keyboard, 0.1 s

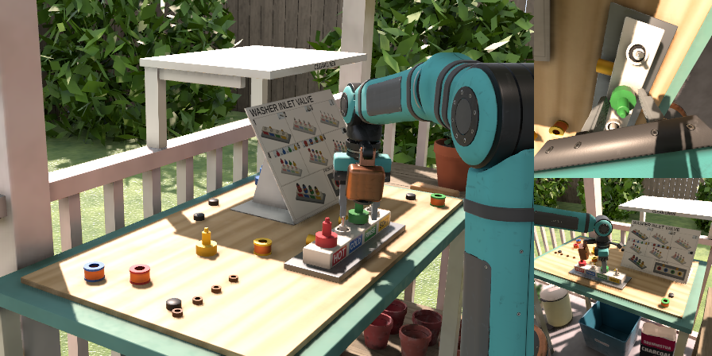R 197 441 1305, 0 100 0, 100 0 -4, 52. Base. Camera 517, 1 27 96, 100 -2 0

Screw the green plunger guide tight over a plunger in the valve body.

> x14
